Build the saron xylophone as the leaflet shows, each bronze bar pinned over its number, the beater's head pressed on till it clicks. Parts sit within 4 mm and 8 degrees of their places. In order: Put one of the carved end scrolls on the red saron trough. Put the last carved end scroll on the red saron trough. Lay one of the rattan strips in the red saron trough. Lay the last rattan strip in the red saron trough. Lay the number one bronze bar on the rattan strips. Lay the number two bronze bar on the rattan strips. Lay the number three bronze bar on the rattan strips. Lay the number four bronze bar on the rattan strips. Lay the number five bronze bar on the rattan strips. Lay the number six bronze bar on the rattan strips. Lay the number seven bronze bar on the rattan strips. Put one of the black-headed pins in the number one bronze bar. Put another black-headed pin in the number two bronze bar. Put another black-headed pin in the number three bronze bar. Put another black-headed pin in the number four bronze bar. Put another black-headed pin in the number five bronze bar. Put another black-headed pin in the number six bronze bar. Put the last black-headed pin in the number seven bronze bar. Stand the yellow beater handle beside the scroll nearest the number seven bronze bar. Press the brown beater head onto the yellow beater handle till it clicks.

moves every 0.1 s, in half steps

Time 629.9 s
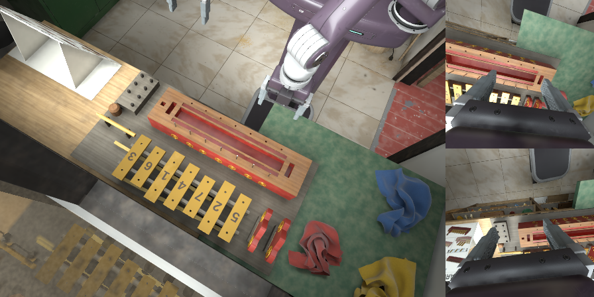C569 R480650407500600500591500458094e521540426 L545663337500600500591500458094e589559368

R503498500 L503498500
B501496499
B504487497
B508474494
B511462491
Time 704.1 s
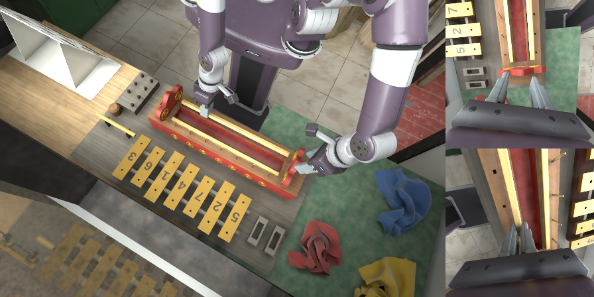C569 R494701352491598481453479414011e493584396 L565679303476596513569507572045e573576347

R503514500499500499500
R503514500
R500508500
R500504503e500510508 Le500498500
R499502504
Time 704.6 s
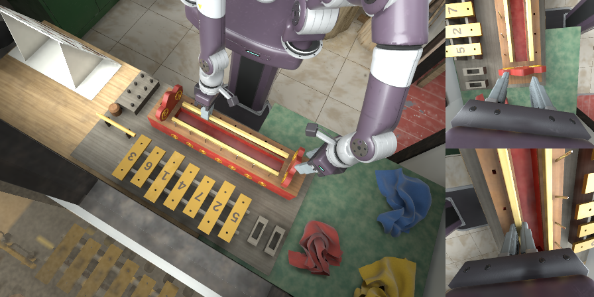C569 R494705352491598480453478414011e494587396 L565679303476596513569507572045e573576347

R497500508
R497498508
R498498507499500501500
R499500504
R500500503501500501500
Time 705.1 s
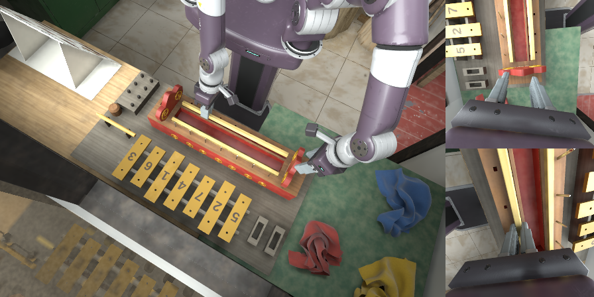C569 R494705353491597479454477414011e493588398 L565679303476596513569507572045e573576347

R500502503504500501500
R500502503506500500500
R500502503507500499500
R499502501513500496500
R499504501518500493500
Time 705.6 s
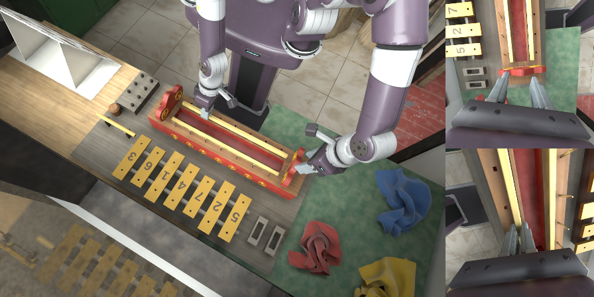C569 R494705353492599486453484413011e493587393 L565679303476596513569507572045e573576347

R499506501521500490500
R497506500520500489500
R497506500513500493500
hold
R499502501
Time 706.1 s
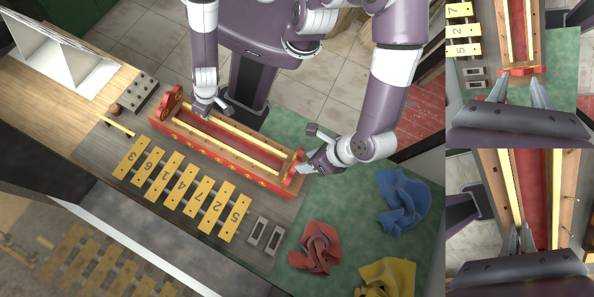C569 R494706353499600501453500412011e491588387 L565679303476596513569507572045e573576347

R499500501
R499498501499500499500
hold
hold
hold
hold
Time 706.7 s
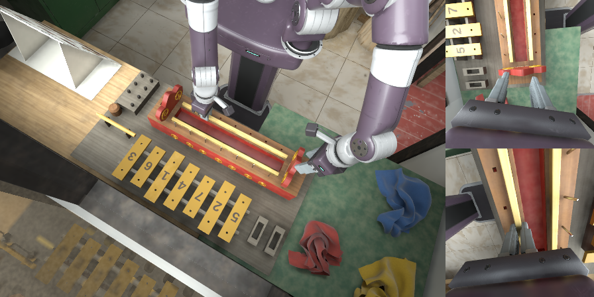C569 R494706353500600500453500412011e491588388 L565679303476596513569507572045e573576347

R497498503
R497500503501500501500
hold
R500500503500500503500
hold
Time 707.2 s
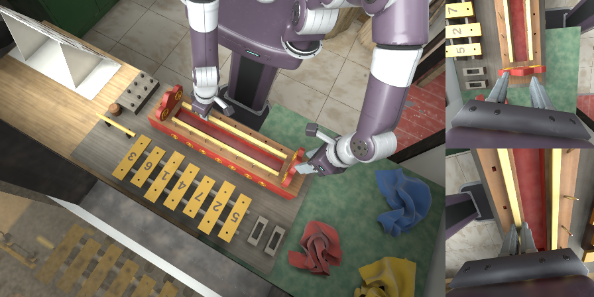C569 R494706353499600500453499412011e491588387 L565679303476596513569507572045e573576347

hold
hold
R499500501501500501515 L500498503500500500505
hold
hold
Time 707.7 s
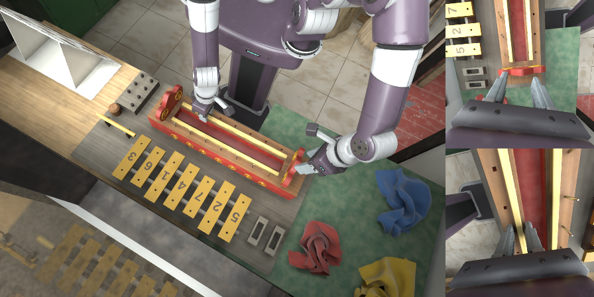C569 R494706353498600501453500412026e491588387 L565679303476596513569507572050e573576347

R499500501
R499490501
R500472503
R497452506 L489498503499504499500
R491438508501498499500 L470502504496510499500
